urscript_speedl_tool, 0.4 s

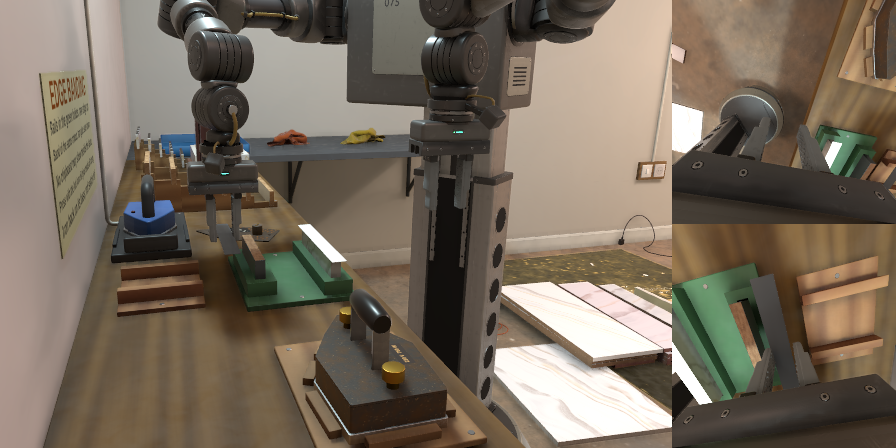R -185 274 931, -1 100 0, -96 -1 -29, 27. L 170 195 854, 0 100 0, -96 0 -29, 38. Camera 367, 0 26 96, 100 -1 0

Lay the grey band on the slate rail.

speedl(in_tool([-0.001, -0.088, 0.018, 0.00, 0.00, 0.00]), a=5) # right
rq_move(196) # right
speedl(in_tool([0.000, 0.000, 0.000, 0.00, 0.00, 0.00]), a=5) # left
rq_move(166) # left
